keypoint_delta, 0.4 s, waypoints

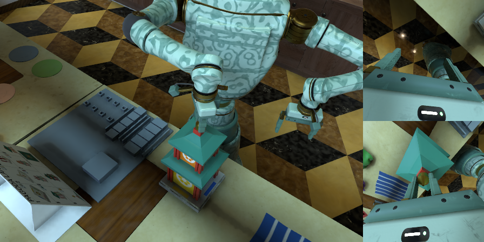R 89 660 584, 1 100 0, -17 0 99, 27. L 451 791 675, -1 100 1, -97 -1 23, 110. Base. Camera 1009, 3 74 67, 100 -5 0

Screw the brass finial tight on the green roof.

R499500500465501515536500486 L499500501502501498502499498 B500500500
